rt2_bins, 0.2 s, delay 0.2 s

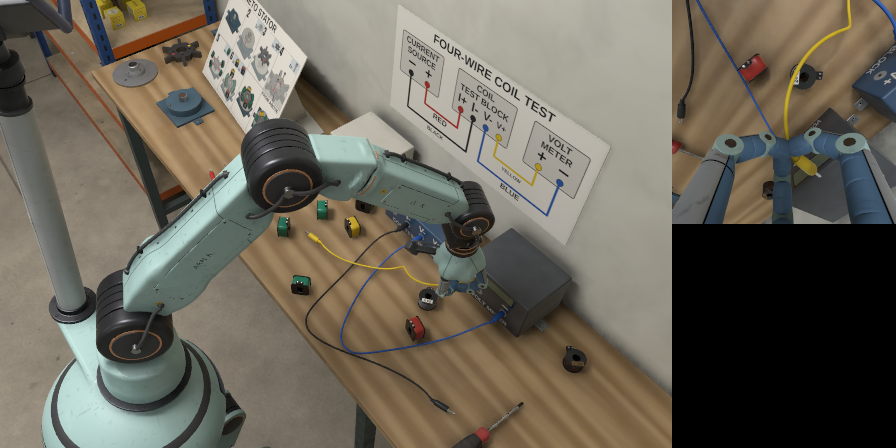R 517 -216 133, 7 0 -100, 99 15 7, 0, tips 0 1 131, 6 7 132, -9 3 131. Base. Camera -86 -629 1173, 38 51 -77, 80 -60 0

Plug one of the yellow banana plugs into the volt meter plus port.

0 134 128 103 128 128 128 202 128 128 128 128 128 128 128 128 128 128 128 128
